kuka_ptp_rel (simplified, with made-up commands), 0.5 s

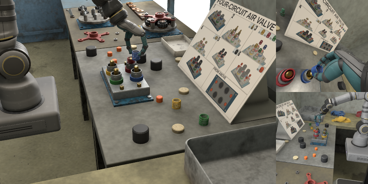R joints -7 -5 -3 118 -36 44 63, 462 -30 141, 0 0 -100, 79 -61 0, 22, tips 13 20 104, 21 55 105, 6 55 105. Torso joints 509. Base. Camera 201 -1030 562, 22 84 -49, 96 -27 -2

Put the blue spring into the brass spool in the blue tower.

PTP_REL {A1 0.35, A2 0.00, A3 -1.28, A4 1.65, A5 1.85, A6 -3.60, A7 -5.02}
GRIP(7.3)
SET_thumb({thumb_x 0.1, thumb_y -3.1, thumb_z 0.7})
SET_index({index_x 0.0, index_y 1.7, index_z 0.6})
SET_middle({middle_x -0.7, middle_y 0.9, middle_z 0.9})
